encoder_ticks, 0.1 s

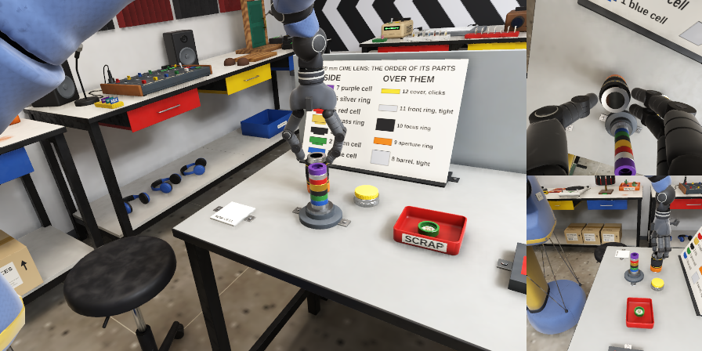R joints -46 136 27 102 -55 23 -134, 754 -468 109, 0 1 -100, 4 -100 -1, 54, tips 0 -39 176, 15 38 178, -15 38 178. Torso joints 563. Camera -87 -674 468, 83 35 -43, 33 -93 -12
1523,3594,2352,3210,1419,2314,524,54,0,-39,176,15,38,178,-15,38,178,563

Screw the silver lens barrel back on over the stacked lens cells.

1523,3595,2350,3208,1421,2317,512,43,0,-31,176,15,30,178,-15,30,178,563
